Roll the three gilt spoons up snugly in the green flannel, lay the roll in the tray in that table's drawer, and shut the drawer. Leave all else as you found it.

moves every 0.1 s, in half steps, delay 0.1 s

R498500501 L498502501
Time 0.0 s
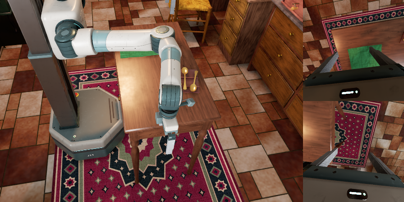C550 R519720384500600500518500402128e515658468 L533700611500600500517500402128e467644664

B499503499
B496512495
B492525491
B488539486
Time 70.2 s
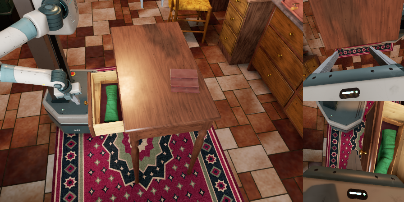C550 R403768469509596527598486515000e319672441 L506714640500600500402500483128e461658711

R539520516
R546506514
R566502515e574514469
R590502519e590520463
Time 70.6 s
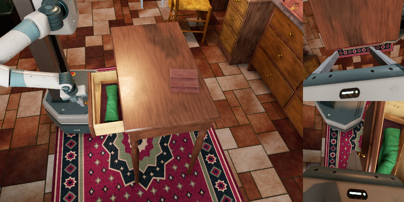C550 R408774472509596526598487515000e328674437 L506714640500600500402500483128e461658711

R612502522e614520459
R625502526e634518460
R635502528e646512463
R639502529e652510471
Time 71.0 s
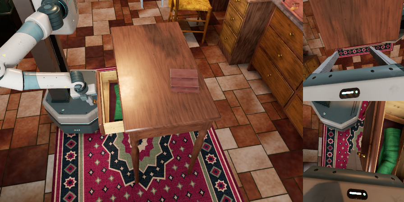C550 R422774474508596526598488515000e343677431 L506714640500600500402500483128e461658711

R641502530
R637502529
R624502525
R606502523
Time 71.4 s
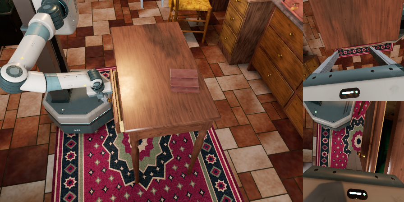C550 R442774478508596526598488515000e367678426 L506714640500600500402500483128e461658711

R578500518
R550500513
R521498505
R500494500501502494510
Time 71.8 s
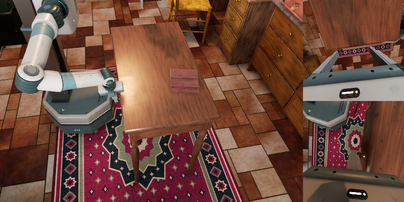C550 R455774480507596526598489515000e381677426 L506714640500600500402500483128e461658711

R469484492501502494508
R444470484502500492537
R419440471e367506505
R400420462500500498540e348514513
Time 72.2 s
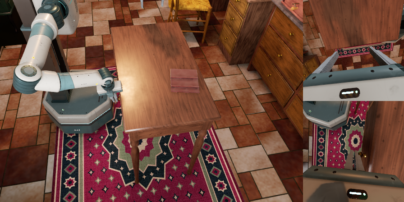C550 R452773480508596526598487515018e376677426 L507714640500600500402500482128e461658711

R404398457500500500540
R408388456500500500540
R412384455500500500540
R416386458500500500531e390512534
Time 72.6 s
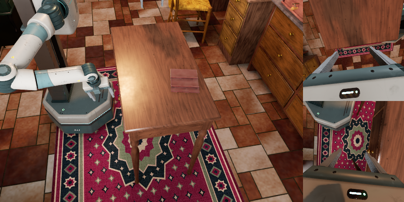C550 R437759473510596526598486515098e351679429 L506714640500600500402500483128e461657711

R438416470
R461452484
R483482494
hold
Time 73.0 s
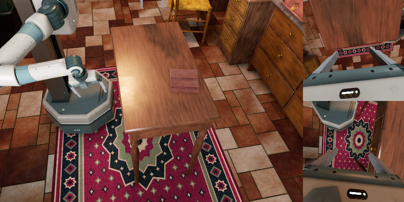C550 R426744468511596526598485515128e336681433 L506714640500600500402500483128e461658711

R500498502500500502500
R500500502
hold
hold
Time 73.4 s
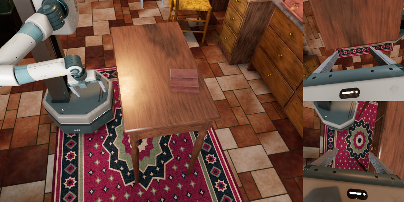C550 R426743467509596526598486515128e336680433 L506714640500600500402500483128e461658711

hold
hold
hold
hold
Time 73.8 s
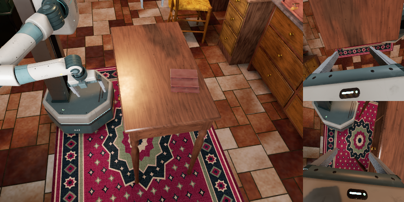C550 R426743467509596526598487515128e336680433 L506714640500600500402500483128e461658711

hold
hold
hold
hold
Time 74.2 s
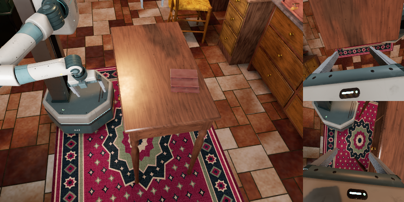C550 R426743467509596526598487515128e336680433 L506714640500600500402500483128e461658711

done
